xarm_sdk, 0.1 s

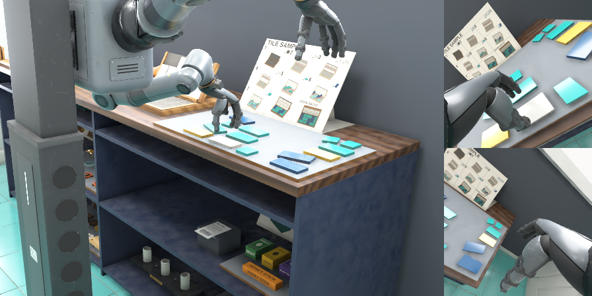R 431 -387 333, 0 -1 -100, 100 0 0, 96, tips 17 -13 122, 29 106 123, 6 107 125, -18 107 121. L 428 -61 69, -1 0 -100, -100 -6 1, 56, tips 17 -10 124, 27 -83 125, 6 -83 125, -13 -40 66. Base. Camera -575 -1238 528, 61 72 -33, 77 -64 3
right.set_servo_cartesian([430.9, -387.3, 333.2, -180.0, 0.6, 90.0])
right.set_gripper_position(850)
right.move_thumb(16.9, -12.7, 121.9)
right.move_index(29.1, 106.0, 123.5)
right.move_middle(5.6, 107.0, 124.6)
right.move_ring(-18.0, 106.8, 121.1)
left.set_servo_cartesian([427.6, -60.6, 68.8, 179.6, 0.0, -86.8])
left.set_gripper_position(497)
left.move_thumb(17.1, -10.3, 123.8)
left.move_index(26.8, -82.7, 125.1)
left.move_middle(5.6, -83.2, 124.8)
left.move_ring(-13.1, -40.4, 66.4)
base.move(0.0, 0.0, 0.0)

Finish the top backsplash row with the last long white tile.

right.set_servo_cartesian([431.0, -386.9, 333.3, -180.0, 0.6, 90.0])
right.move_thumb(16.8, -12.7, 121.9)
left.set_servo_cartesian([420.5, -77.4, 54.7, 179.6, -0.3, -86.9])
left.set_gripper_position(496)
left.move_thumb(17.0, -9.8, 123.8)
left.move_index(26.9, -82.5, 125.1)
left.move_middle(5.6, -83.6, 124.8)
left.move_ring(-13.2, -40.5, 65.6)
